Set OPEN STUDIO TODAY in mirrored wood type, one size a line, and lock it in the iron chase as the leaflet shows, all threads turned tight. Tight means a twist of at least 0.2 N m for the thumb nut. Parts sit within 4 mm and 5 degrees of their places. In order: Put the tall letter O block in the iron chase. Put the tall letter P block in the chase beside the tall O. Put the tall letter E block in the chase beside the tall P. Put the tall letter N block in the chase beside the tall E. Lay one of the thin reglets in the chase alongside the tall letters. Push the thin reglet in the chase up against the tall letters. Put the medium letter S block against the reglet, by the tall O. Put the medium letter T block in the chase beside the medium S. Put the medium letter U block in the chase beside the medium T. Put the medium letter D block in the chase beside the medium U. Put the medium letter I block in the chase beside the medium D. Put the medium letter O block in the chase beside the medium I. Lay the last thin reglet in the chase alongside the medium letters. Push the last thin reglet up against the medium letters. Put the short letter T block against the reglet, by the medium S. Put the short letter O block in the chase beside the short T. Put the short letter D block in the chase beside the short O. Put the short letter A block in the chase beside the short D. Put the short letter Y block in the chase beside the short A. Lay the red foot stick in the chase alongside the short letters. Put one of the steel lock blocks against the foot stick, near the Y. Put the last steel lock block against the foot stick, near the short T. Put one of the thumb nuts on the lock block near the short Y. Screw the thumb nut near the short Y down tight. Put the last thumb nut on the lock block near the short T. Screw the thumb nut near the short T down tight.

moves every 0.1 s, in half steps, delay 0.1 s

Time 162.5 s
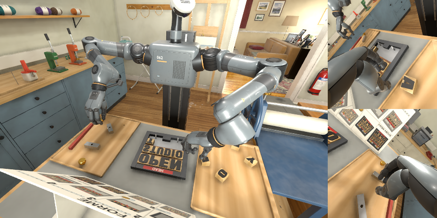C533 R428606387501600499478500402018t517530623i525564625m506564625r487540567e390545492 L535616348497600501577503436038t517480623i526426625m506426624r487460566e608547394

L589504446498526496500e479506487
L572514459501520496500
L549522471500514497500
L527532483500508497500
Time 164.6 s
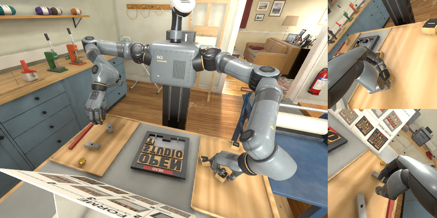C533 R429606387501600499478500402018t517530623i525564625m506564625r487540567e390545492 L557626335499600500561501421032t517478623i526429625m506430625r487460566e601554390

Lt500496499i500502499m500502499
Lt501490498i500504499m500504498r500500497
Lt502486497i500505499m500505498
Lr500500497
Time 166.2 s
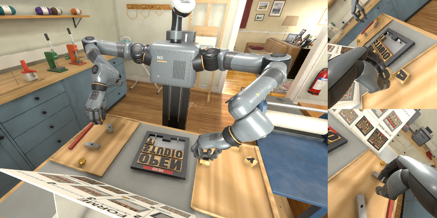C533 R429606387501600500478500402018t517530623i525564625m506564625r487540567e390545492 L538613346501600501597499474029t517477623i526431625m506431624r487458557e615542401

L437500535500438503500e510472517
L442500532500442503500e504484508
L445500531499446502500e497492500
L446500533499450502500e493508492
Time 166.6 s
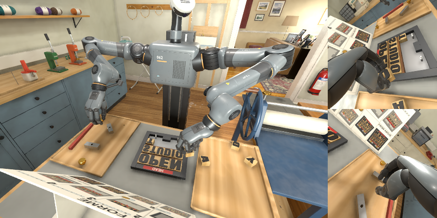C533 R428606387501600499478500402018t517530623i525564625m506564625r487540567e390545492 L524613354500600502597499523029t517477623i526431625m506431624r486457556e618536405

L442500535499448502500e493534485
L439502539499440502500e486560475
L435502541497432500500e467570461
L430500548497426500500
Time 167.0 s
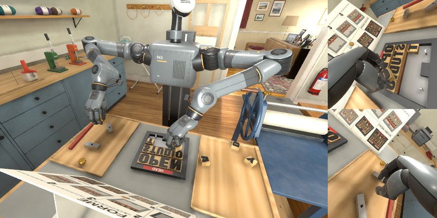C533 R429606388501600499478500402018t517530623i525564625m506564625r487540567e390545492 L512613361500600502581498559029t517477623i526431625m506431624r486457556e616542402

L427498558499420502500
L436504560499428502500
L456516550497446500500
L476528532498466499500e436528475
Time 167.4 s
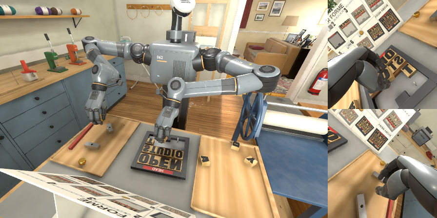C533 R429606387500600500478500402018t517530623i525564625m506564625r487540567e390545492 L499613371499600502543499590029t517477623i526431625m506431624r486457556e600555390

L491536516500484497500e464520488
L498526506
L499512502500500500500
L500502500
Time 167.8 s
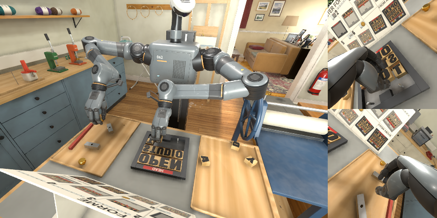C533 R429606387501600499478500402018t517530623i525564625m506564625r487540567e390544492 L495620377500600501523499597029t517477623i526431625m506431624r486457556e591560386

hold
hold
L502506501494500501500
L503514502488502503500
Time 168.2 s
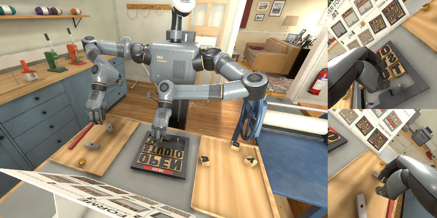C533 R429606387501600499478500402018t517530623i525564625m506564625r487540567e390544492 L495620377500600500523500597029t517477623i526431625m506431624r486457556e591560386

L504522505485502504500
L504522505485502504500
L499520504488500503500
L493516502492500501500
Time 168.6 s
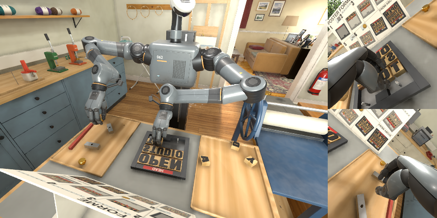C533 R429606387501600499478500402018t517530623i525564625m506564625r487540567e390544492 L495624378497599490524511597029t517477623i526431625m506431624r486457556e591564387

L493510500
L497504500500500500500
hold
hold
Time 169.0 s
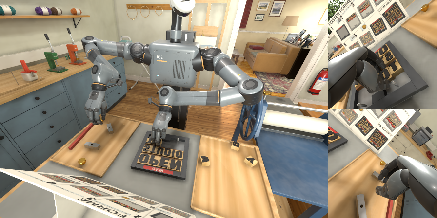C533 R428606387501600499478500402018t517530623i525564625m506564625r487540567e390544492 L494626378497599487523513596029t517477623i526431625m506431624r486457556e590566387

Lm500505499
Lt501494499i500503499m500502499
Lt500501500i500499500m500500499
Lm500499500
Lt500502500i500498500m500499500
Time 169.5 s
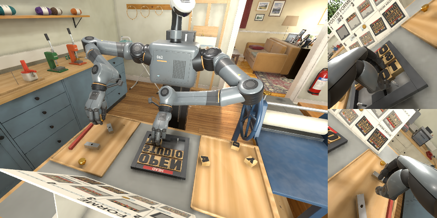C533 R428606387501600499478500402018t517530623i525564625m506564625r487540567e390544492 L494626378497599487523513596031t517477623i526430624m506430624r486457556e590566387

Lt500502500i500498500m500498500
Lt500503500i500497500m500497500
Lt500501500m500497500
Lt500501500i500498500r500501505
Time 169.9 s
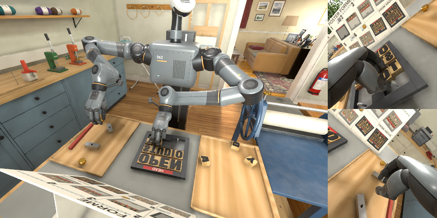C533 R429606387501600499478500402018t517530623i525564625m506564625r487540567e390544492 L494626378497599487523513596036t517480623i526427625m506428624r486457556e590566387

L500498503492500501500
L501496506479500505500r500501505
L501496506474500508500r500501505
L500496503475500507500r500501505e491508498
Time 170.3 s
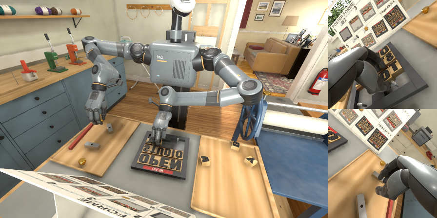C533 R428606387501600499478500402018t517530623i525564625m506564625r487540567e390544492 L494626378495598480523520595038t517481623i526426625m506426624r487458561e589567387

L499498494482500504500r500501504
L496500485
L496498485
L500490493501500498500
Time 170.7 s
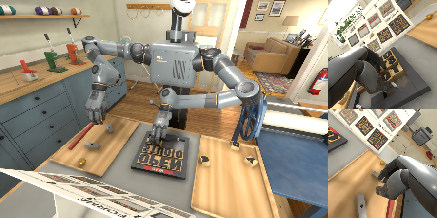C533 R428606387501600499478500402018t517530623i525564625m506564625r487540567e390545492 L494625376492594468522533592039t517481623i526426625m506426624r487460566e588568387

L500484500507500498500
L499482502514500498500
L500480497525500493500
L500474493537500490500e512462497
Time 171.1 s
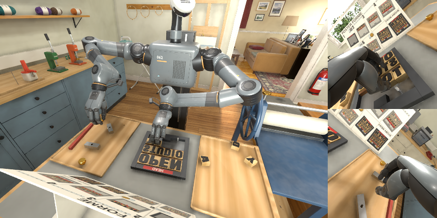C533 R429606388501600499478500402018t517530623i525564625m506564625r487540567e390545492 L494622376493596473522528593039t517481623i526426625m506426624r487460566e589566387

L499474494539500491500e508460496
L498480496530500493500
L498488499518500496500
L500494500
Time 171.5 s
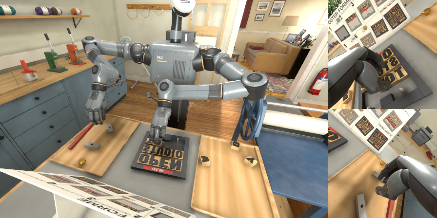C533 R429606387501600499478500402018t517530623i525564625m506564625r487540567e390545492 L494618375499600498524502597039t517481623i526425625m506426624r487460566e590560386

hold
hold
hold
hold
L500486500
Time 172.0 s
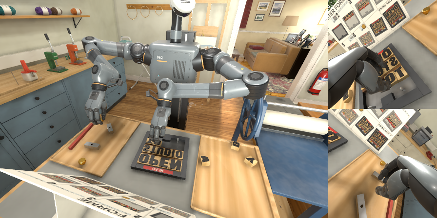C533 R429606387501600499478500402018t517530623i525564625m506564625r487540567e390545492 L494617376500600501524499597039t517481623i526425625m506426624r487460566e591559386

L500470500
L500462500
L500466500
L500478500
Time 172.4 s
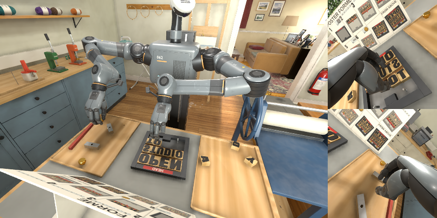C533 R429606387501600499478500402018t517530623i525564625m506564625r487540567e390545492 L494611376500600500524500597039t517481623i526425625m506426624r487460566e591557386

hold
hold
hold
L500498497
L500494490498500503500e504488501
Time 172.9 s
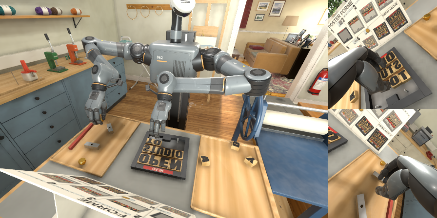C533 R429606387501600499478500402018t517530623i525564625m506564625r487540567e390545492 L494610375500600501524500597039t517481623i526425625m506426624r487460566e591556386

L501488476493498510500e512486504
L502480460488496516500e524480508
L504470444483496523500e536474512
L508456432477498528500e542474521
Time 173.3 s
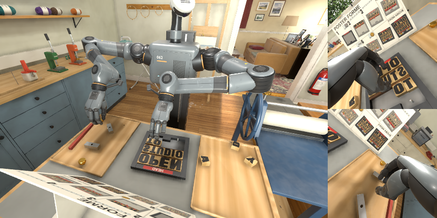C533 R428606388501600499478500402018t517530623i525564625m506564625r487540567e390545492 L494606369491599494521508597039t517481623i526425625m506426624r487460566e594553387

L514444423473500530500e555468526
L522434422469504532500e557462534
L530424425466508532500e565458543
L540420435466514530500e570456554
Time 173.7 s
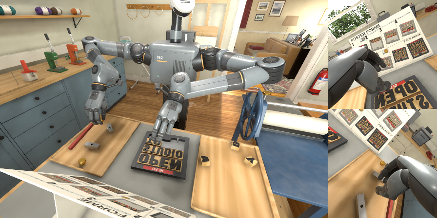C533 R428606387501600499478500402018t517530623i525564625m506564625r487540567e390545492 L496593351469592474518532593039t517481623i526425625m506426624r487460566e605546392

L551424451468520524500e571458565
L564432467469524515500e572462575
L575448486474526505500e567464584
L585468503481528496500e561468592
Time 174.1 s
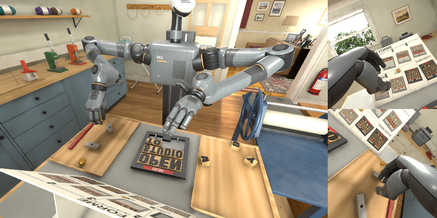C533 R428606387501600499478500402018t517530623i525564625m506564625r487540567e390545492 L508577341452578460525556579039t517481623i526425625m506426624r487460566e619537406

L595492515489526487500e557476599
L608518525497522478500
L618542532506518472500
L628560539514512468500
